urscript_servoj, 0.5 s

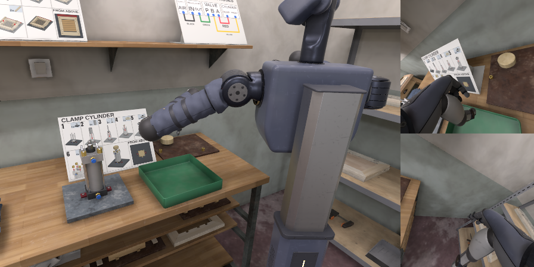R joints 84 34 -70 116 -125 101 -104, 521 -94 368, 0 0 -100, 100 -7 0, 96, tips 15 -12 123, 21 106 124, 4 106 125, -13 107 122, -28 104 102. L joints 5 60 -8 122 25 -108 90, 422 456 194, -1 1 -100, -36 -93 0, 16, tips 15 -25 124, 15 -69 126, 6 -43 74, -10 -40 66, -22 -39 59. Torso joints 809. Camera -749 364 647, 93 -3 -37, -2 -100 4
servoj([1.4733, 0.5855, -1.2160, 2.0229, -2.1746, 1.7714, -1.8155]) # right
rq_move(0) # right
set_thumb([0.015, -0.012, 0.123]) # right
set_index([0.021, 0.106, 0.124]) # right
set_middle([0.004, 0.106, 0.125]) # right
set_ring([-0.013, 0.107, 0.122]) # right
set_little([-0.028, 0.104, 0.102]) # right
servoj([0.0911, 1.0498, -0.1449, 2.1292, 0.4327, -1.8799, 1.5738]) # left
rq_move(212) # left
set_thumb([0.015, -0.025, 0.124]) # left
set_index([0.015, -0.069, 0.126]) # left
set_middle([0.006, -0.043, 0.074]) # left
set_ring([-0.010, -0.040, 0.066]) # left
set_little([-0.022, -0.039, 0.059]) # left
set_torso([0.809])

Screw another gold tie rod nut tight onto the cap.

servoj([1.4735, 0.5853, -1.2154, 2.0216, -2.1737, 1.7706, -1.8164]) # right
servoj([0.4735, 0.6868, -0.5009, 1.8196, 0.1669, -2.0069, 1.6415]) # left
rq_move(214) # left
set_index([0.015, -0.069, 0.125]) # left
set_middle([0.006, -0.044, 0.074]) # left
set_ring([-0.010, -0.040, 0.065]) # left
set_little([-0.022, -0.040, 0.060]) # left
